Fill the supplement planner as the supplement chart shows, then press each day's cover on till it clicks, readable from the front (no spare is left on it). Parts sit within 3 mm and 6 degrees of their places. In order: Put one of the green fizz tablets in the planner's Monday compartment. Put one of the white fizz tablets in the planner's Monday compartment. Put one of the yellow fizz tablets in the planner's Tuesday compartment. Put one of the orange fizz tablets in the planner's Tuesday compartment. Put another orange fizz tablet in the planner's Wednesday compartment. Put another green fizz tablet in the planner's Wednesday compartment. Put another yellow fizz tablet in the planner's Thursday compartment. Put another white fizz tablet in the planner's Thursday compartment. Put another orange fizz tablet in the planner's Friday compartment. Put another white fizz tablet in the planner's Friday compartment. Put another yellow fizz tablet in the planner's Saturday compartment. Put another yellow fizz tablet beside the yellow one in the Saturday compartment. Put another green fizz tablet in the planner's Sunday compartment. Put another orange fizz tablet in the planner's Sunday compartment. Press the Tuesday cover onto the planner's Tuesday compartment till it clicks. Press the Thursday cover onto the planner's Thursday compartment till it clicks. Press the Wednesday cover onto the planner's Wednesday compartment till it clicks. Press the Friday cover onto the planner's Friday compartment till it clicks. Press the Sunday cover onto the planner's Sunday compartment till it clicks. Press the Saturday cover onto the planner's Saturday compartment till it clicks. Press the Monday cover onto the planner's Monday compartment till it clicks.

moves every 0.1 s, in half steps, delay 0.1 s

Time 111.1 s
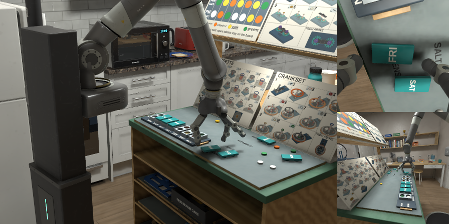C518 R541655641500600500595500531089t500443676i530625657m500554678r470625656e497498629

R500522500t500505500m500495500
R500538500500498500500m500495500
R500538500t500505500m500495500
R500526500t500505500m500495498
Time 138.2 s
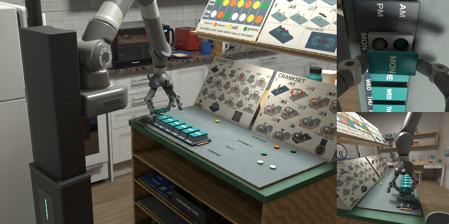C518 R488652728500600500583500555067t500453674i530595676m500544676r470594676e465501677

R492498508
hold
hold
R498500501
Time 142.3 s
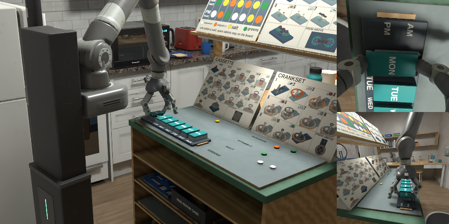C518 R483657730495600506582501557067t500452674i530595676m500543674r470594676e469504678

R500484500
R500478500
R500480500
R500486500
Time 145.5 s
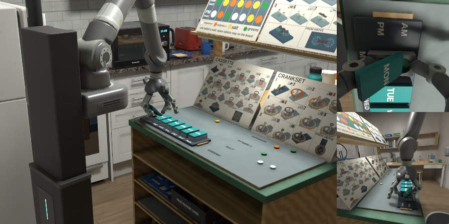C518 R484658731500600505582497557050t500464670i530595677m500537672r470595676e464504681

R497482497
R499474498
R498472500
R498478500t500521492m500468486
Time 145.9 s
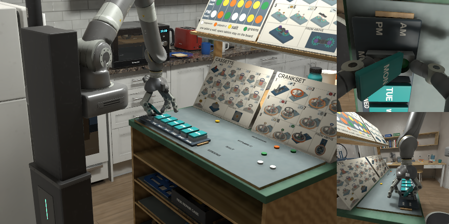C518 R484656731500600505582497557049t500462670i530595677m500535672r470595676e464502679

R500490498500502500500t500514489m500488484
Rt500516480m500489485
R500500500t500515483m500488487
Rt500522487m500478489
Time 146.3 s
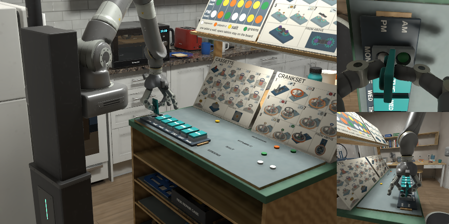C518 R484652731500600505583497556010t500478660i530595677m500511655r470595676e463500677

Rt500523490m500476491
R502494500t500523490
R504484501502496500500m500475487
R515480508505488497500
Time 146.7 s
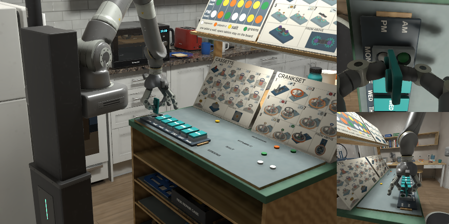C518 R484652731500600505583497556009t500480661i530595677m500512657r470595676e463500677

R529484515510476494500
R543490525514464495500
R551496527516458494500
R555502528518456492500
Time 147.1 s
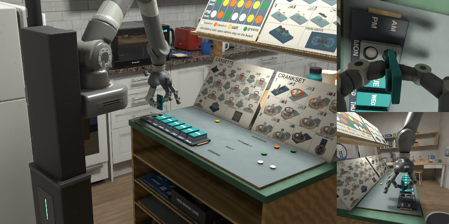C518 R489648734502599512571490570009t500480661i530595677m500512657r470595676e467499673

R555502529520456492500
R557508530520456492500
R557518530518454492500m500474485
R557528530518454492500
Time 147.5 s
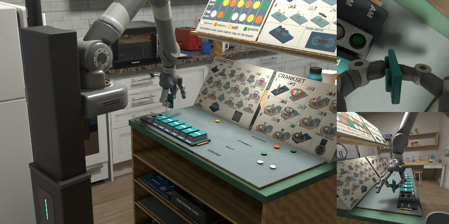C518 R502649741501597526543476587009t500480661i530595677m500512657r470595676e482503667

R555534529520456492500
R553534527520458494500
R548534524516464494500
R535528517512474495500
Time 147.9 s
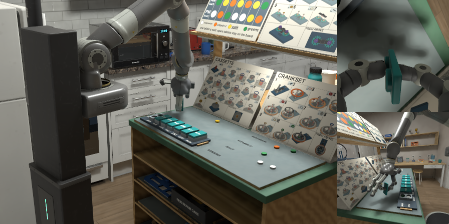C518 R513656748495592538509462592009t500480661i530595677m500512657r470595676e501517659

R516522510509486498500
R503516503
R500514500
R500514500
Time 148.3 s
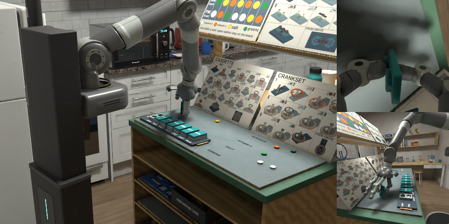C518 R518661751492590543497457590009t500480661i530595677m500512657r470595676e509527655

R500510500
R500506500
hold
hold
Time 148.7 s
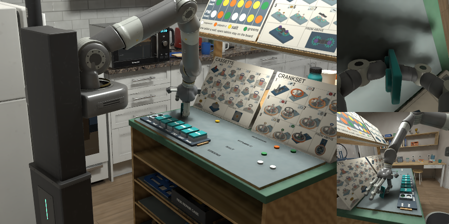C518 R518662751492590543497456590009t500480661i530595677m500512657r470595676e509528655

R500504500t500515492m500481490
R500502500t500505498m500493498
Rt500499500m500500501
R501502502t500498499m500502500
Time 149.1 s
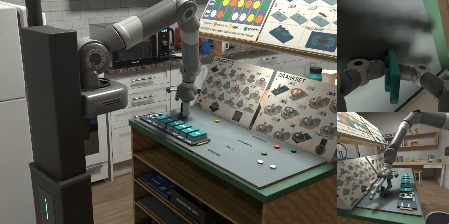C518 R518662751493590543497457590010t500479662i530595677m500512657r470595676e509528655

R501500502t500497499m500503500
R501496504498500500500t500496499i500502499m500504500r500502499
R500492502497498497500t500489498i500515491m500514501r500515492
R500490500t500487499i500517491m500518502r500520489
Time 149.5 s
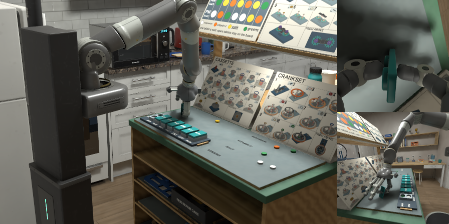C518 R519662751493590542496457590018t500475661i530596676m500516658r470596675e509528656

R498486500497500497500t500490499i500516490r500517490
R498486500497500497500i500515489r500514490
R498486500497500497500t500498500i500512490r500511492
R500488498495500495500t500500499i500509493r500508494
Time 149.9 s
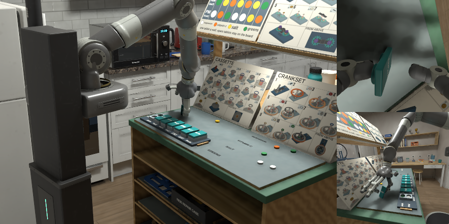C518 R518659751495591540495459591045t500464659i530618663m500532660r470618662e506524657

R500488498r500504496
R500490500497498497500t500501499
R502494500r500502498
R500496502r500503497
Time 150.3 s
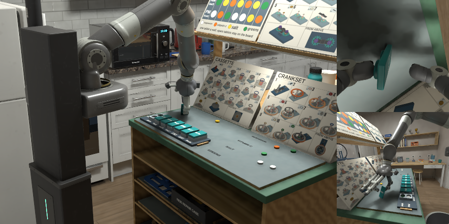C518 R519657751497593538493462592046t500464658i530624657m500533660r470620661e503521659

Ri500500499r500503497
Rr500505496
Ri500501499r500505496
hold
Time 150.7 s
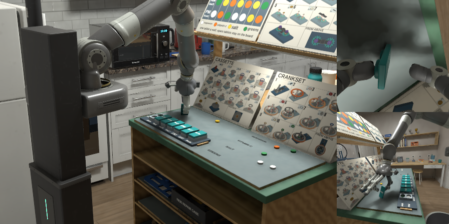C518 R518656751497593538493462592045t500464658i530624657m500533660r470621660e503521659

hold
R501504496498500500500
R500510492496500499500
R501514488494500499500
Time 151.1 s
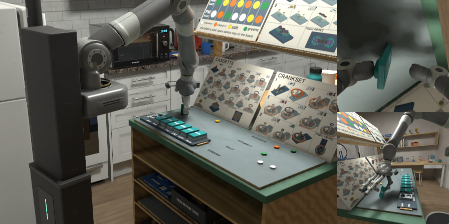C518 R519657750497593537493463593045t500464658i530625657m500533660r470625657e503521660

R501516486
R502516484496500499500
R502516484494500499500
R501514488
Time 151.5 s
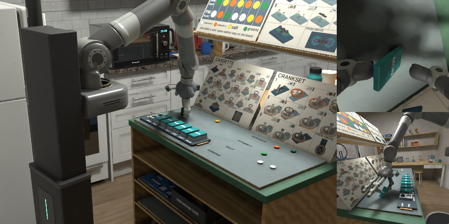C518 R519661747498594533493467594045t500464658i530625657m500533660r470625657e502521661

R500514490496500501500
R501514486494500501500
R501512486
R499508487496500499500
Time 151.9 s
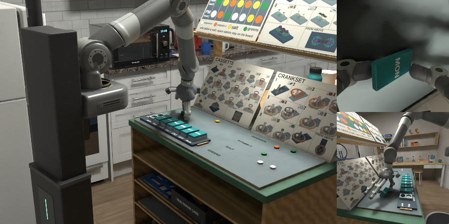C518 R519664744498595530493470595045t500464658i530625657m500533660r470625657e502522662

R501504486496500499500
R501500486496500499500
R502500484
R502500484
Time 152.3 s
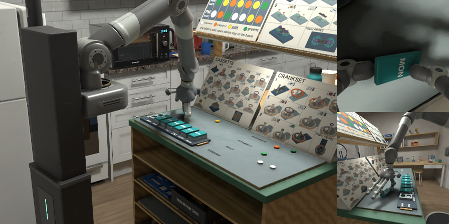C518 R519665741498596527492472596045t500464658i530625657m500533660r470625657e502522663

R502498482
R502496482
R500494484496500501500
R499488487492500500500
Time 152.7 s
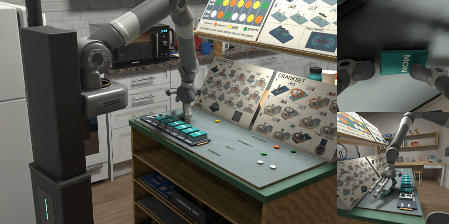C518 R520664737498596527492473596045t500464658i530625657m500533660r470625657e502520661

R501482494492500498500
R500486498
hold
R500500500
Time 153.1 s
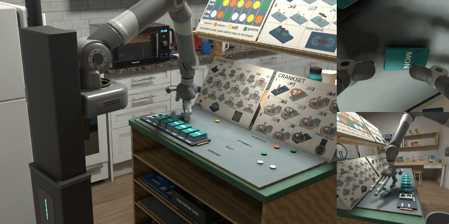C518 R520662736499597523492477597045t500464658i530625657m500533660r470625657e500518661

hold
R500496500t500497503m500506506
R500484502498502501500t500493511m500514518
R499470506494502501500t500482517m500516515
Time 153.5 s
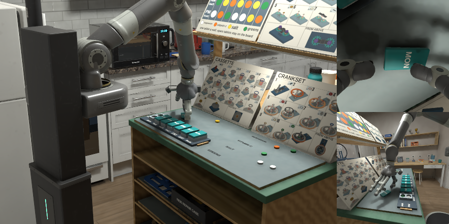C518 R520661736499597523493477597051t500462660i530625657m500537664r470625657e500517661

R498470510492502500500t500483513m500514509
R497480514490502500500m500508503
R496490516488502499500
R499496514486502499500
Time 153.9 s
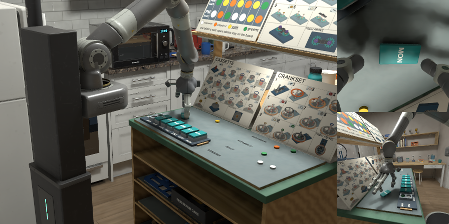C518 R519656738499599516494484598087t500443677i530625657m500554678r470625657e496515663

R497500514486502499500t500500499
R496500516488504499500
R496500516488504499500
R497500514488502499500
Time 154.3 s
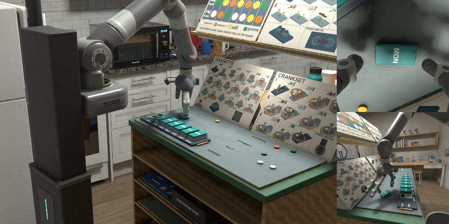C518 R519655741500600506497494600088t500443675i530625657m500555678r470625657e493517670

R500500510490502498500
R498500508494502499500
hold
hold
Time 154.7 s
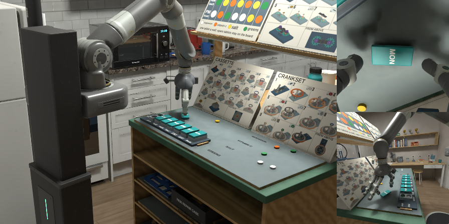C518 R518655743500600500498500600088t500443675i530625657m500555678r470625657e490520675

hold
R504520499t500505500m500496500
R506540501m500495500
R504540501t500505500m500495500
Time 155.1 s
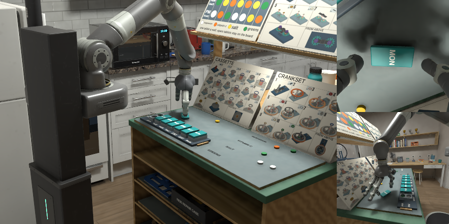C518 R519658743500600500498500600085t500445675i530625657m500553678r470625657e490521676

R502526500t500505500m500495500
R500512498t500505499m500495499
Rt500505497m500495496
Rt500506494m500494492
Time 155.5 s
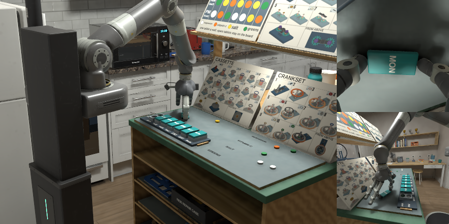C518 R519663743500600500498500600073t500451675i530625657m500547677r470625657e492525678

Rt500506500i500499501m500492500r500499501
Rt500516500i500495505m500476499r500496503
Rt500526497i500493506m500461493r500493506
R500496500t500530494i500492506m500456487r500493506
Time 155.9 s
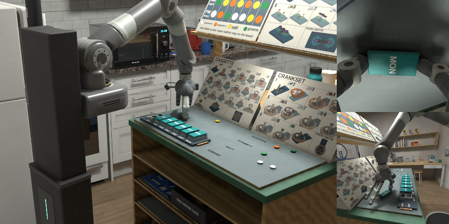C518 R519663743500600500498500600068t500453674i530622659m500544676r470622659e492525678

R496486499t500530492i500491507m500457485r500492506
R490472498500508500500t500529492i500494504r500492506e496478489
R468458488500528500500i500497502r500492506
R442452476500548500500r500492505
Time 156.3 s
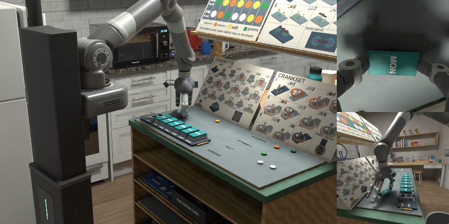C518 R517659743500600500504500600067t500454674i530607671m500544676r470613667e491523676

R417460468500566500500i500502499r500492505
R404476465500578502500
R402490462500580502500r500494503
R410498464498576501500
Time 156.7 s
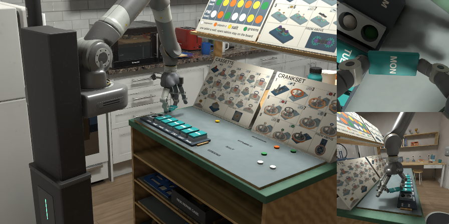C518 R498652735500600501554499584067t500454674i530607671m500544676r470604672e479508675

R431500471498560501500
R455500481500538500500r500496502
R480500491500518500500
Rr500496502
